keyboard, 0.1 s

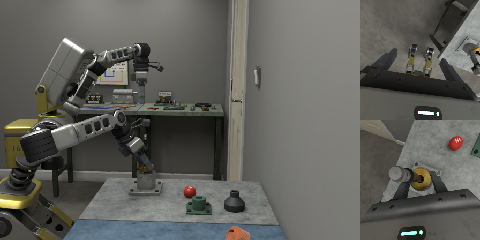R -118 398 1314, 47 83 29, 52 0 -85, 53. L -164 206 1650, 0 100 0, 13 0 -99, 110. Base. Camera 1294, 0 18 98, 100 -1 0

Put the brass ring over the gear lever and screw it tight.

R> a1 e9 x6
